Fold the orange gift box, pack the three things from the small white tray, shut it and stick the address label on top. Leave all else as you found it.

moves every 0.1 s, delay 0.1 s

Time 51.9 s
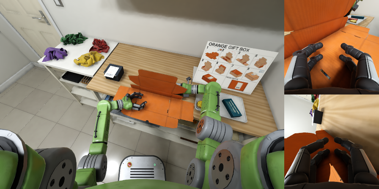C556 R546659368414540532545589508013t518485647i518514647m482515647r482486647e568609284 L500669351588531536538501408046t518531646i518469647m482467646r482530646e449638252 E500556

R510503520488508509500r500499500
R515505524491508507500 Lr500508502
R521507525494507504500 L500508496t500498500i500503500m500499501r500501501
R534502512501505499500 L498495494501502502500t500492500i500508500m500507500r500493500
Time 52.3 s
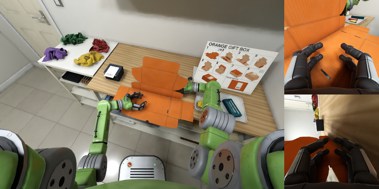C556 R551660377413534535533594490013t518485647i518514647m482515647r482485647e574608294 L500669351588531536538500408046t518531646i518469647m482467647r482531647e449638252 E500556

R546497495508503494500 L495481492504504503500t500488500i500512500m500512500r500488500
R551493484512502492500 L488478493512509505500t500488500i500512500m500513499r500487499
R549492480513501492500 L482487493519515508500t500490500i500507500m500513500r500489500
R541492480515499489500 L479495494522517508500t500495500i500505500m500506500r500495500
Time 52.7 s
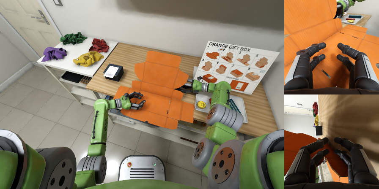C556 R570659374417536542539592498013t518485647i518514647m482515647r482485647e581608288 L496663347589532532529513405022t518519646i518481647m482478647r482519647e448637251 E500556

R530492480518495486500 L479497496522518507500t500497500i500504500m500505500r500497500
R517492478523491483500 L479498497523518506500t500497499i500506498m500505498r500495498
R507492477524489482500 L480498498522517506500t500491497i500514495m500514495r500486495
R501495484516492488500 L487499497514511504500t500500501i500501500m500501500r500499500
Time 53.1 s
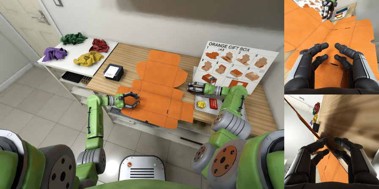C556 R582656366421540547556578527013t518485647i518515647m482515647r482485647e581610280 L488662346592533520503546411011t518514646i518486646m482485646r482514646e445637259 E500556

R499497492 Lt500502501
R499499498 L499500499i500493503r500507503
hold
Lt500501500
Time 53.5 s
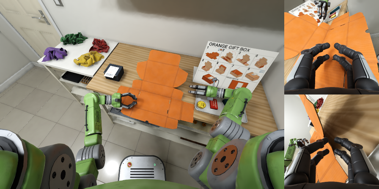C556 R583655363422542547560571537013t518485647i518515647m482515647r482485647e581611279 L486662346593534516496553415012t518514646i518486646m482486646r482513646e445637260 E500556

hold
R498499499
R497500499
hold
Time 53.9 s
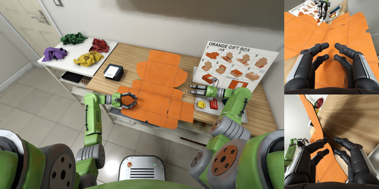C556 R582655363422542547560571537013t518485647i518515647m482515647r482485647e580611279 L486662345593534516496553415013t518515646i518485647m482485646r482514647e445637260 E500556

hold
hold
R501495488511494491500e495507491 L491498498509507501500
R503491478522488483500 L483497496519514503500
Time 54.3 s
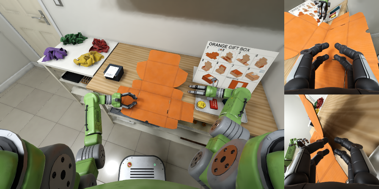C556 R582655362422543547562566543013t518485647i518515647m482515647r482485647e579611277 L484661345593534514492557418013t518515646i518485647m482485646r482514647e444637261 E500556

R503490473527485480500 L479497495523517503500
R502490474527483479500 L480497496522517502500
R496492478525482479500 L487498497514511501500
R490493483523481479500
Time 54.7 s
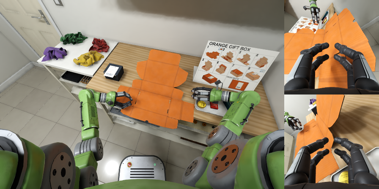C556 R583650351426549546560518578013t518485647i518515647m482515647r482485647e574614269 L477660344594534504475577442013t518515646i518485647m482485646r482514647e442635268 E500556

R486494485522480479500
R486494485522479478500
R486494484522478479500
R485494484522477480500
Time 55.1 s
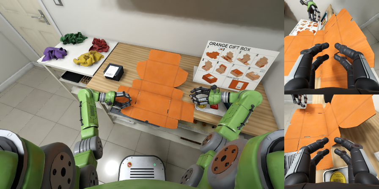C556 R578649345430557542538480590013t518485647i518515647m482515647r482485647e568617264 L477660344594534504475577441013t518515646i518485647m482485646r482514647e441635268 E500556

R485494485521477480500
R487494487519478482500
R492496491512486489500
hold
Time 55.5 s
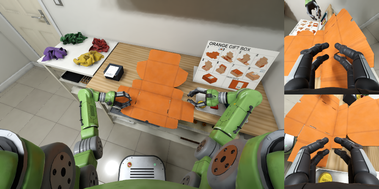C556 R573647340434564539503451587013t518485647i518515647m482515647r482485647e563619260 L477660344594534504475577441013t518515646i518485647m482485646r482514647e442635268 E500556

R499500499500499500500
hold
B500500499
R500499499 B499505491
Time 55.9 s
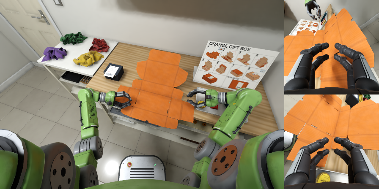C556 R573647340433564538502451587013t518485647i518515647m482515647r482485647e563619260 L477660344594534504475577441013t518515646i518485647m482485646r482514647e442635268 E500556

B496513476
B494523458
B493530445
B492535436
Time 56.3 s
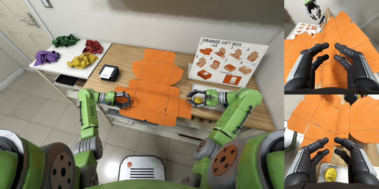C556 R572647340433564538502451587013t518485647i518515647m482515647r482485647e561619260 L476660343594534504475577441013t518515646i518485647m482485646r482514647e440635267 E500556

B492536433
R500500500 B492536434
L501500501 B493531441
B494525453
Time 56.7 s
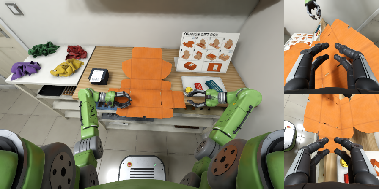C556 R573647341433564538502451587013t518485647i518515647m482515647r482485647e565619263 L478660344594533504475577441013t518515646i518485647m482485646r482514647e443635268 E500556

B496516469
B498507487
hold
hold
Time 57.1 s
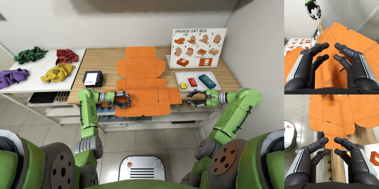C556 R573647340433564538502451587013t518485647i518515647m482515647r482485647e563619261 L478660344594534504475577441013t518515646i518485647m482485646r482514647e442635268 E500556

hold
hold
hold
R478501508504491495500t500499500i500501500m500501500r500499500 L488503482510497497500
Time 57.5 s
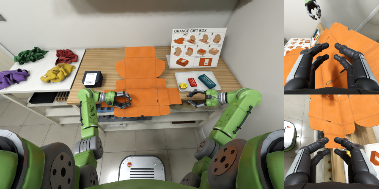C556 R573647340433564538502451587013t518485647i518515647m482515647r482485647e563619260 L477660344594534504475577441013t518515646i518485647m482485646r482514647e441635268 E500556

R459505519509481490500 L479507466519494494500
R449506523511477488500 L476510458523493493500
R450506522511477488500 L476509458524493494500
R450506523511477488500 L477510458525492495500
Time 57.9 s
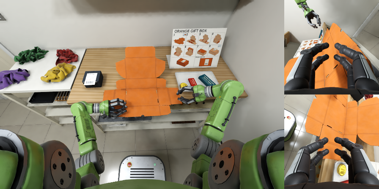C556 R552650350435571525465441573015t518484647i518515647m482516647r482484647e560622266 L467663327595520524488594470013t518515646i518485647m482485646r482514647e447640250 E500556

R450507523511476489500 L479511460525491496500
R450507523511475490500 L487520464522494495500
R450506523512475491500 L496531470518499494500
R449506523512475491500 L502544482511502495500
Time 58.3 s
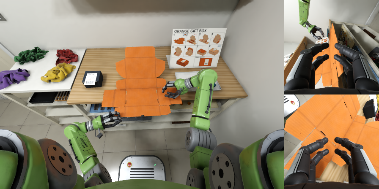C556 R533653359438577515437439549015t518484647i518515647m482516647r482484647e555623277 L462670315594506535495600495013t518515646i518485647m482485646r482514647e453642241 E500556

R449507523512476491500 L504549496504504498500
R449507523511475491500 L509542509500509502500
R452509520510476491500 L515531518499513504500
R459523513506483490500 L522518523499516505500
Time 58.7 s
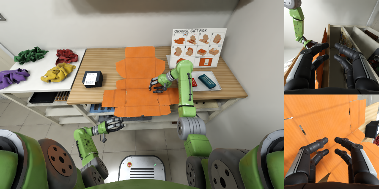C556 R513657368444583506418444513015t518484647i518515647m482516647r482484647e548620289 L466688317597504523496600500013t518515646i518485647m482485646r482514647e445645250 E500556

R468535504502492489500 L525507523499517505500
R482531499501497492500 L518500515499511504500
R495519498
R501513498 L502499498500500501500
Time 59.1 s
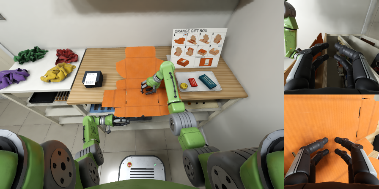C556 R504669369453588503412453505014t518485646i518515647m482516647r482484647e543622291 L474690323599508507492600499013t518515646i518485647m482485646r482514647e441644260 E500556

R501511498 L502497497
R500510498 L504487498500501502500
Rt500496502r500497501 L505476498499502504500
R499507498t500494503 L506471499499503504500
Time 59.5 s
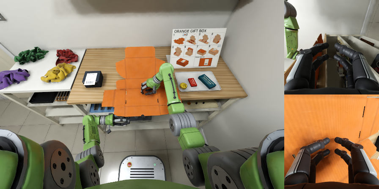C556 R505670371453588504412453505010t519489644i518515647m482516647r482488645e542623292 L475685323599512506489599499013t518515646i518485647m482486646r482514647e443644258 E500556

Rt500492504r500494502 L507470500500504504500
Rt500490505 L507469504501505504500
Rt500487506r500493503 L507469508500506504500
Rt499484507 L507469511500506505500m500496501
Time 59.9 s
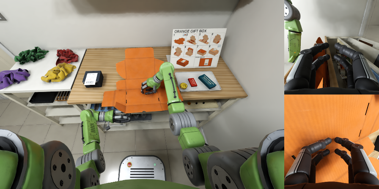C555 R505669371453588504412453505006t519494642i518515647m482516647r482486646e543622294 L477672324598517499483598500013t518515646i518485647m482489646r482514647e445642257 E500556

Rt499481507r500493502 L508470514500505506500m500494502
Rt499479508 L507473519500501508500m500493502
Rt499477508 L505476523500498510500m500492502
Rt499476508r500493503 L504480523498497510500
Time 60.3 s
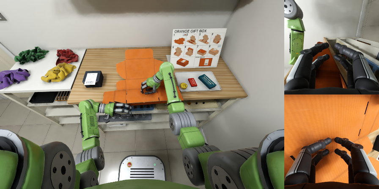C556 R504670371453588503412453505012t518487646i518515647m482516647r482485646e543623293 L479663330596527499473596500014t518515646i518485647m482485647r482514647e444639259 E500556

Rt499480505 L503485520495496509500
L502490516490494508500
Rt500480505 L502494512486493506500
Rt500480504 L502497509485492505500m500497500
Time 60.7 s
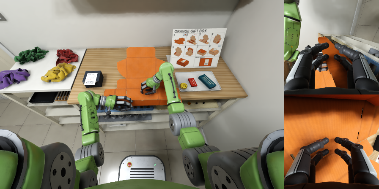C556 R504669371453588504412453505014t518486646i518515647m482516647r482484647e543623293 L480659337592539501462591482014t518515646i518485647m482484647r482514647e444637263 E500556

Rt500480504 L501498509485491504500
Rt500479504 L501499509484491504500
L502499510484491504500m500499500
L502500510484492505500
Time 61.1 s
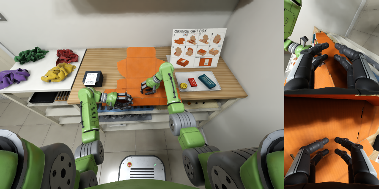C556 R504669371453588504412453505014t518485646i518515647m482516647r482484647e543623293 L480658341590544503461583461014t518515647i518485647m482482647r482514647e444635265 E500556

Rt500480505 L501502510484492505500m500502500
L501503510484491505500
Rr500495502 L501504510484491506500m500505499
Rt500482504r500496501 L502503510485491506500m500504499
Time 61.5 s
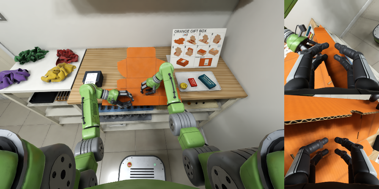C556 R504669371453588504412453505015t518484646i518515647m482516647r482483647e543623293 L480659345585552503461567436014t518515647i518485647m482483647r482514647e444633268 E500556

L502503508486491505500m500504499
Rr500496501 L501502505491494503500m500504499
Rt500482504r500496501 L500501501498498501500m500504499
L499500496507505498500
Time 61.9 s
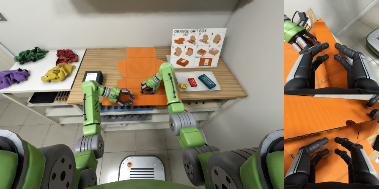C556 R504669371453588504412453505015t518485646i518515647m482516647r482484647e543623293 L481659347583555503464558427014t518515647i518485647m482485646r482514647e444632270 E500556

L499499491515510496500
Rt500483505 L498499489519513494500m500502500
Rr500496502 L499499488519513494500t500497500i500503500m500503500r500497500
Rr500497502 L498499488520513494500t500497499i500506498m500504499r500494498
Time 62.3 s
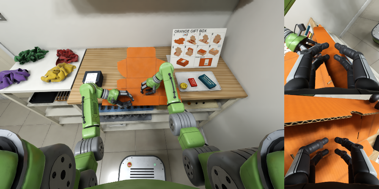C556 R504669371453588504412453505015t518485646i518515647m482516647r482484646e543623293 L480658343587549502459576450013t518514646i518486647m482488646r482514647e444634267 E500556

L497500486520513494500t500486494i500522490m500519491r500478490
L494504482520514495500t500475486i500536477m500534479r500464477
Rt501484505 L491507478521514497500t500471482i500539471m500538471r500461471
L490508475521513498500t500477486i500530478m500532477r500468477
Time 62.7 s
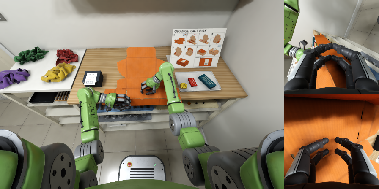C556 R504669371453588504412453505014t518485646i518515647m482516647r482484647e543623293 L477660335590543498458589482000t518507644i518497642m482495643r482504643e444636263 E500556

Rr500496501 L489508475521513498500t500505503i500492505m500494504r500507504
Rt500484504 L485509480521512500500t500506502i500493503m500495502r500505502
L480509485521510502500t500504501i500495502m500497501r500503501
L474508491522508505500t500501499i500499500m500501499r500499499
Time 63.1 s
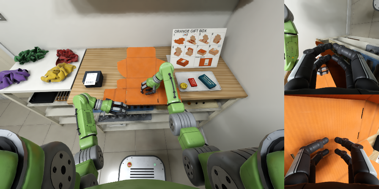C556 R504669371453588504412453505014t519485646i518515647m482516647r482485647e543623293 L471663327590543497458589516003t518511646i518492645m482491645r482508645e444637258 E500556

L470508495522506507500t500490496i500514494m500514494r500486494
L469508497522505509500t500481490i500527484m500527484r500474484e498499496
Re500507498 L470508497520505509500t500473483i500536472m500537472r500463472e498496496
L482505498512504506500t500480488i500527481m500529480r500471480e498497498
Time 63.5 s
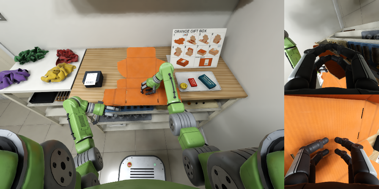C556 R504670371453588504412453505014t519485646i518515647m482516647r482484647e543623293 L458667325585553505451574546000t518507644i518497643m482495644r482505643e443637256 E500556

L494502500t500488493i500518489m500520488r500480488e499499500
Lt500495497i500509495m500511494r500489494e500500500
Rt500485505 Lt500502500i500499500m500501499r500499499
Lt500505501i500494502m500496501r500504501
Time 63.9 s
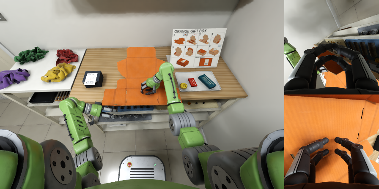C556 R504669371453588504412453505014t519485646i518515647m482516647r482484647e543624293 L456667325584554506450571549000t518508644i518496643m482494644r482505644e443636256 E500556

L500500502501501500500r500504501
Re500505497 L500500504501502501500t500498498i500503498m500505497r500496497e497495506
Rt500485504r500495501 L500500508t500483491i500523486m500524485r500476485e496495509
L500499512500501500500t500471482i500538471m500538471r500462471e495497511
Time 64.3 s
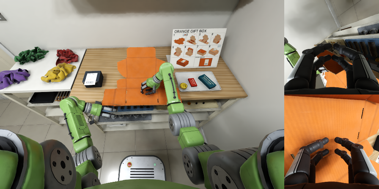C556 R504670371453588504412453505014t519485646i518515647m482516647r482484647e543624293 L456668327584555505451571551000t518508642i518496642m482494643r482506642e442635258 E500556

L499495517t500475484i500533474m500534473r500465473e493498515
L499490520t500482490i500525483m500526482r500474482e492496517
Rr500495502 L500489519496497501500t500489494i500517490m500518489r500482489e494495515
L503491516492495502500t500496497i500508496m500509495r500491495e496495513
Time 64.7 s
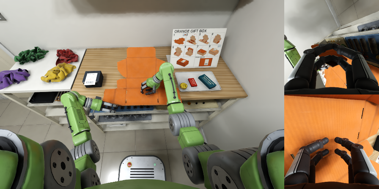C556 R504670371453588504412453505014t519485646i518515647m482516647r482484646e543624293 L455665335584555504451572549000t518507642i518497642m482495642r482505642e439633264 E500556

L505494513489493502500t500503501i500498501m500499500r500501500e498495510
L506495512487492503500t500507502i500492503m500494502r500507502
L506496511486491503500r500506502
L507496510486491503500t500497499i500503499m500503499r500497499
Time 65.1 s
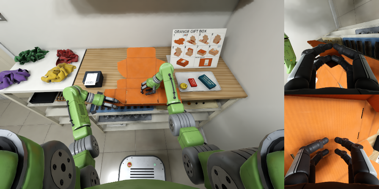C556 R504670371453588504412453505014t519485646i518515647m482516647r482484646e543624293 L458663341581559502443578526007t518514644i518491644m482491643r482510644e439631269 E500556

L507496510486490503500t500481490i500525485m500523486r500476485
L508496512487490503500t500470481i500539469m500537471r500461470
Rt499486505 L514499518490491503500t500474483i500535471m500535472r500464471
L520502525493493502500t500480488i500527480m500527481r500471480
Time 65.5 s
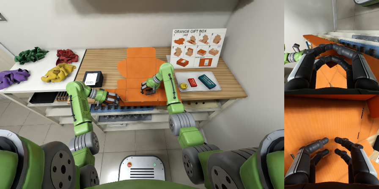C556 R504670371453588504412453505014t518485646i518515647m482516647r482484647e543624293 L461662346578562502438578507000t518507642i518497641m482496640r482505641e439630273 E500556

L524504526495494502500t500487492i500520487m500519488r500479487
Rt500486504 L527505522496494503500t500494496i500511494m500511494r500488493
L531506510498495504500t500500499i500502499m500502499r500497498
L534507497500498504500t500507502i500492504m500493503r500507503
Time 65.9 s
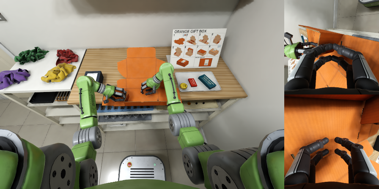C556 R505670371453588504412453505014t518486646i518515647m482516647r482484647e543624292 L472664354575566504435576497000t518509642i518497641m482495641r482506641e442630277 E500556

L534507486501501502500t500507503i500491505m500492504r500507504
L530507483500504501500t500505502i500492504r500506503
L518505488t500490496i500512493m500514493r500486493
L504500497t500476487i500532478m500532479r500468479
